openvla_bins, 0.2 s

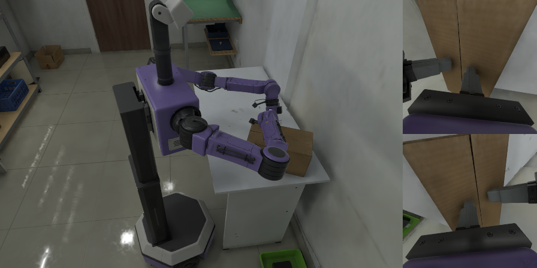R 357 17 1337, 32 38 87, 29 -91 29, 0. L 378 -28 1384, 12 97 20, 42 -23 88, 0. Base. Camera 1102, -1 -73 -68

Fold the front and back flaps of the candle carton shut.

127 121 117 128 128 128 1 129 117 122 128 128 128 0 128 128 128
